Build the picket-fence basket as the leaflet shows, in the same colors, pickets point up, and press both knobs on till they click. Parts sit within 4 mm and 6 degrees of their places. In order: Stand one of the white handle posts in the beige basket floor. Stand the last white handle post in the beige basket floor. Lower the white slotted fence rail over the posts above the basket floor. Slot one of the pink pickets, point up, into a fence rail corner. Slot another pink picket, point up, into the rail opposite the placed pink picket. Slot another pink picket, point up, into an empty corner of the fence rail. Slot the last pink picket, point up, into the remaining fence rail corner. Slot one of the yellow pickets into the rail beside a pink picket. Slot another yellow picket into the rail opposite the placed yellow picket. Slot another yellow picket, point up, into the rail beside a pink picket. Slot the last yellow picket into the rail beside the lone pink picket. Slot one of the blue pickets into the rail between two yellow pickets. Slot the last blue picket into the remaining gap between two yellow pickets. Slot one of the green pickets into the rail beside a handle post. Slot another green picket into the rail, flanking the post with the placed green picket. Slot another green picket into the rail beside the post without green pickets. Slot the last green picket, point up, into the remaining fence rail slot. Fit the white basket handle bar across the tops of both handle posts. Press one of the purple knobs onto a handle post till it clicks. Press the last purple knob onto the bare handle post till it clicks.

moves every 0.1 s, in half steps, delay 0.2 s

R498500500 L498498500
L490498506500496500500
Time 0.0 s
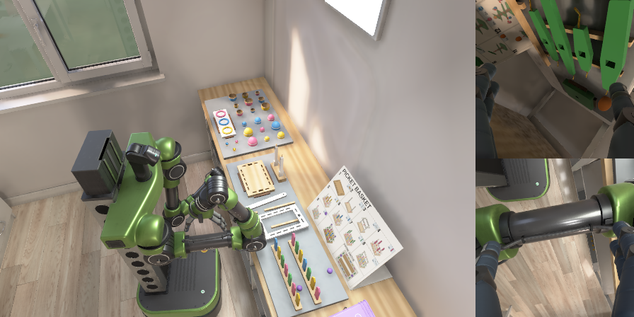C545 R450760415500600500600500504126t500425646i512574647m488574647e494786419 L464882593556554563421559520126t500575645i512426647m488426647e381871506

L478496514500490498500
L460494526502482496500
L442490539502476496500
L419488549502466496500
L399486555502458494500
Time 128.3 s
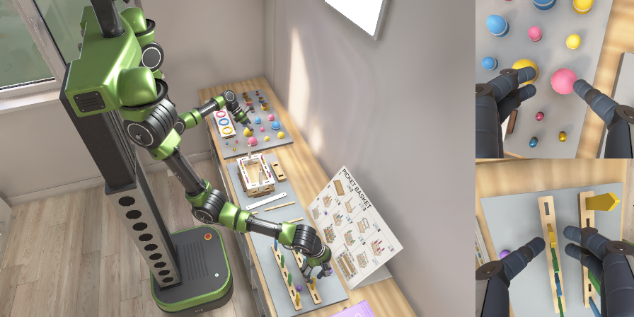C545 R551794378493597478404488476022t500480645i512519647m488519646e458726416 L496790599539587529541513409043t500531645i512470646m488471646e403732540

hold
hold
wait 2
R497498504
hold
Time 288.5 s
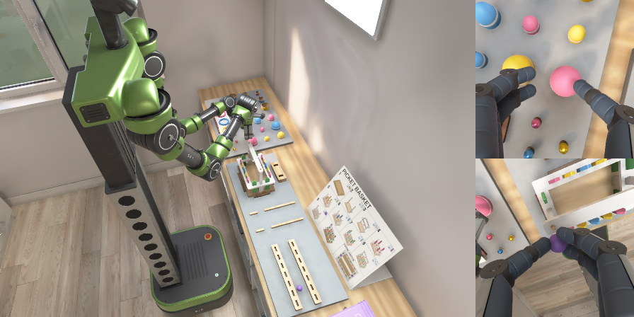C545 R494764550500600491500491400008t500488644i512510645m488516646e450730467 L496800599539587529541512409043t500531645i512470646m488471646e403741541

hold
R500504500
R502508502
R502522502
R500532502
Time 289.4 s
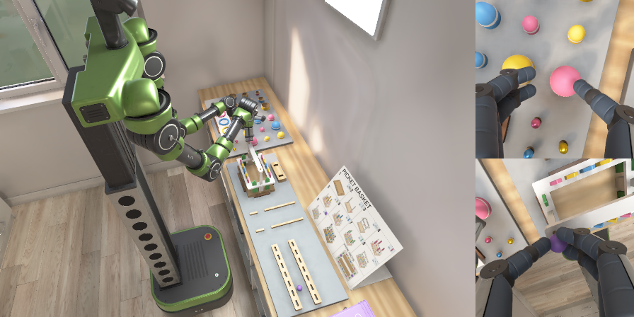C545 R495768550500600491500491400008t500488644i512510645m488516646e450730466 L496800599539587529541512409043t500531645i512470646m488471646e403741541

R498510498
hold
hold
hold
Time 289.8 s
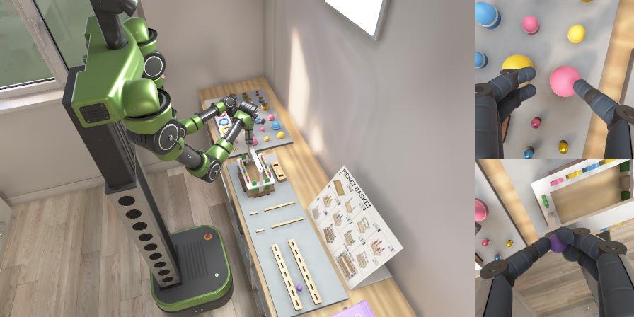C545 R495772550500600491500491400008t500488644i512510645m488516646e449730466 L496800599539587529541512409043t500531645i512470646m488471646e403741541

R498504498
R498510498t500524488i500483493m500469483
R498514498
R499518496
R499522496
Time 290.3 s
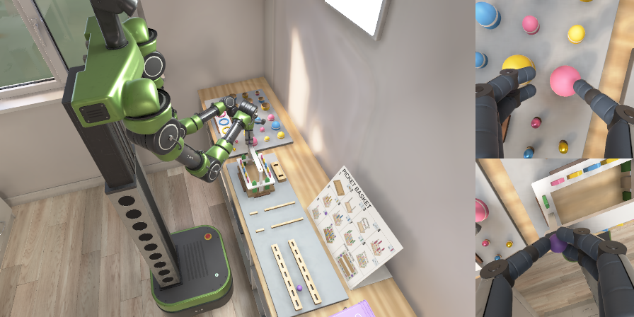C545 R495773551500600492500492400008t500487644i512510645m488515646e449730466 L496799599539587529541512409043t500531645i512470646m488471646e403741541

R499526496
Rt500527484i500480490m500476489
hold
hold
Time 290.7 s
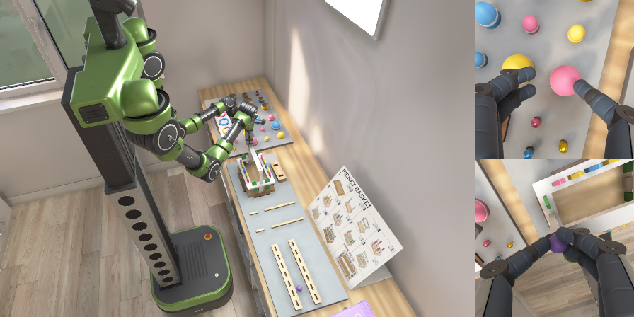C545 R495773551500600492500492400008t500488644i512510645m488516646e450730466 L496799599539587529541512409043t500531645i512470646m488471646e403741541

hold
hold
hold
R496508491
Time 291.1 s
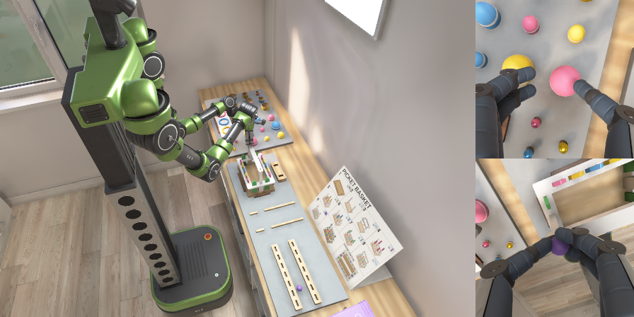C545 R495774551500600492500492400006t500490642i512509644m488518646e450730466 L496800599539587529541512409043t500531645i512470646m488471646e404741541

R495498493
R497492493
R499488496
Rt500522489i500485493m500474490
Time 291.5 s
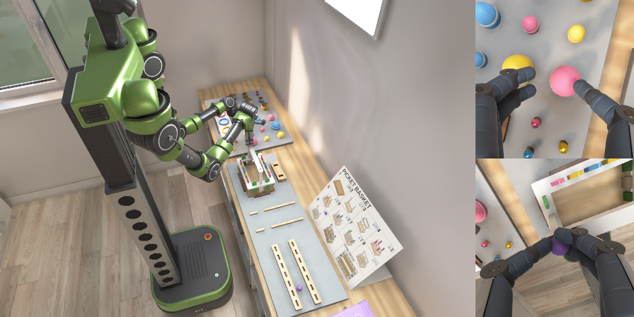C545 R495774550499600491500491400006t500490642i512508644m488518646e450730466 L496800599539587529541512409043t500531645i512470646m488471646e404742541

Rt500517492i500489495m500478492
Rt500516493i500491496m500479493
hold
Rt500517492i500490495m500479492
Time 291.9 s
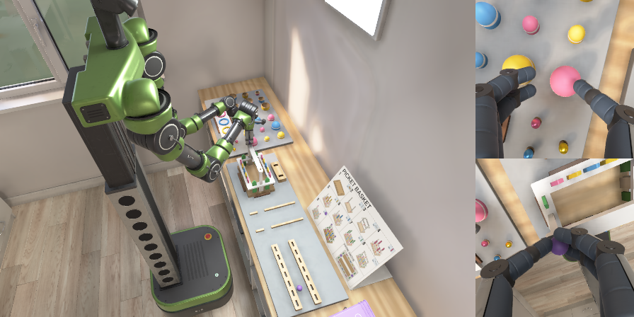C545 R495772550499600491500491400006t500489643i512508644m488518647e449731466 L496799599539587529541512409043t500531645i512470646m488471646e403742540

hold
R498500498t500509497i500495498m500489497
R498504498t500499500i500500501m500499500
R498506498t500499500i500502500m500501500
Rt500498500i500503500m500503500
Rt500497499i500504499m500503499
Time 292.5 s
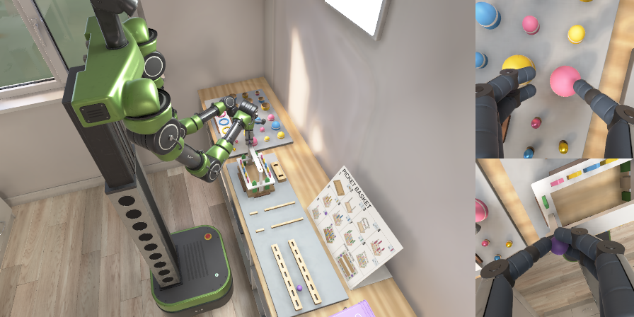C545 R495773550500600491500491400008t500488644i512508645m488519647e449731466 L496799599539587529541512409043t500531645i512470646m488471646e403741541

R498498498t500491500i500513500m500507499
R496482497500498498500t500487501i500515501m500509499
R497456495504496493500t500489502i500513502m500505500
R501436476508488479500t500493502i500508501
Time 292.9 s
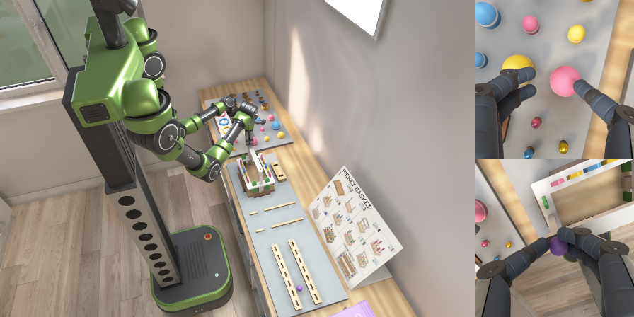C545 R495773550500600491500491400016t500484643i512513645m488523647e449731466 L496799599539587529541512409043t500531645i512470646m488471646e403741541

R509430447514476460500i500504501m500499500
R517442410512464443500t500498501
R525458383504456433500t500499500
R530474365492452431500
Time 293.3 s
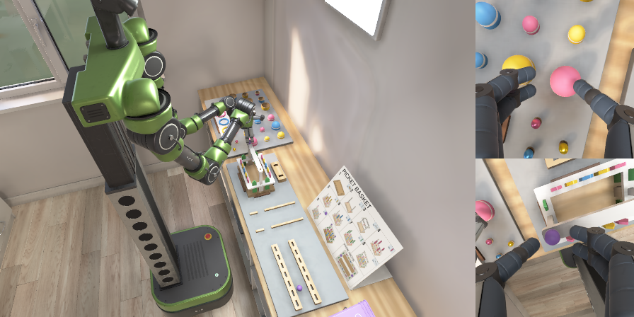C545 R496764546514599497508496400037t500473645i512526646m488528647e444735458 L496800599539588529541512409043t500531645i512470646m488471646e403741540

R533486360482450431500
R535494360473450433500
R533500364464450435500
R533504364458452438500
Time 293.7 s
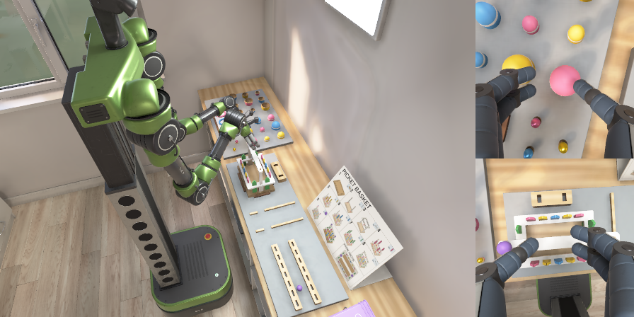C545 R501759527547588503529487405037t500472645i512527647m488527647e435740443 L496799599539587529541512409043t500531645i512470646m488471646e403741541

R532508366453452443500
R534510366447452448500
R534512366442454453500
R535516364438454456500
